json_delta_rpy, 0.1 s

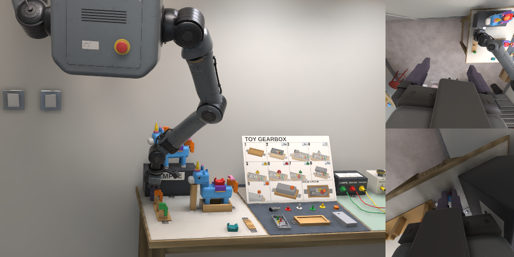R 397 -127 16, 21 5 -98, 98 0 21, 12. L 320 108 591, 0 0 -100, 0 -100 0, 94. Base. Camera -1589 -297 838, 97 1 -25, 3 -100 6

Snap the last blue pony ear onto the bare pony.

{"right": {"position": {"x": -0.8, "y": -0.8, "z": 5.9}, "grip": 0.00}}
